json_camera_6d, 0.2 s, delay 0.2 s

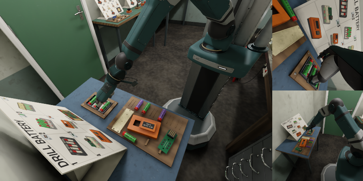R -159 58 609, -28 46 84, -58 62 -53, 48, tips 15 4 124, 15 90 125, 6 44 74. Base. Camera 522, -8 -69 -72
{"arm": {"position": [-0.159, 0.058, 0.609], "rotation": [0.765, 0.637, -0.096, -0.581, 0.617, -0.530], "gripper": 0.048, "thumb": [0.015, 0.004, 0.124], "index": [0.015, 0.090, 0.125], "middle": [0.006, 0.044, 0.074]}, "base": [0.000, 0.000, 0.000]}

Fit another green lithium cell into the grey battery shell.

{"arm": {"position": [-0.134, 0.049, 0.592], "rotation": [0.584, 0.635, -0.506, -0.807, 0.522, -0.276], "gripper": 0.048, "thumb": [0.015, 0.004, 0.124], "index": [0.015, 0.090, 0.125], "middle": [0.006, 0.044, 0.074]}, "base": [0.000, 0.000, 0.000]}
